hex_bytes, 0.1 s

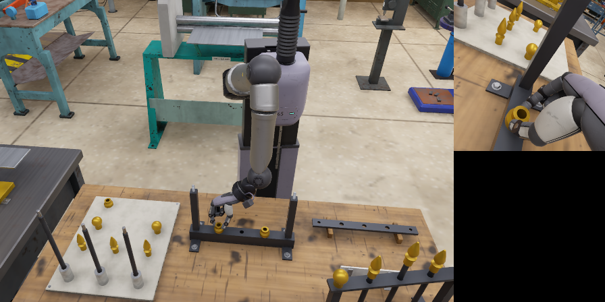R -24 855 734, -13 92 -37, -94 0 35, 9, tips 14 24 104, 13 53 105, 5 38 53, -8 36 47. Base. Camera 906, 0 61 79, 100 0 0

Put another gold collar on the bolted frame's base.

800800800800800800FFF7FE7DF8137F8823812800800800800800800800800800
